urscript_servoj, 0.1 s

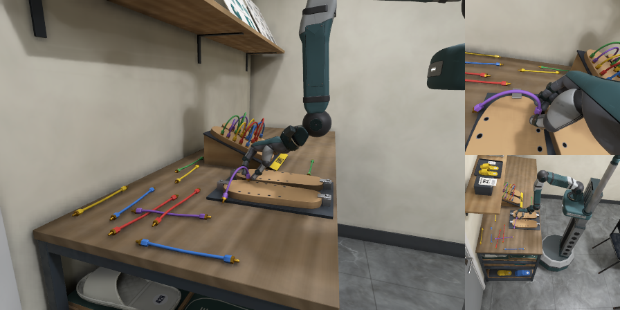R joints -9 71 115 -58 37, 559 115 53, 28 42 -86, 93 -34 14, 18, tips 15 31 125, 23 63 125, 6 64 125. Torso joints 805. Base. Camera 219 822 307, 48 -84 -25, -87 -50 1
servoj([-0.1631, 1.2311, 2.0058, -1.0138, 0.6526])
rq_move(207)
set_thumb([0.015, 0.031, 0.125])
set_index([0.023, 0.063, 0.125])
set_middle([0.006, 0.064, 0.125])
set_torso([0.805])
set_base([0.000, 0.000, 0.0000])

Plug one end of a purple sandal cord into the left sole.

servoj([-0.1636, 1.2226, 2.0091, -1.0086, 0.6529])
rq_move(209)
set_index([0.024, 0.062, 0.125])
set_middle([0.006, 0.063, 0.125])
set_base([0.000, 0.000, 0.0002])
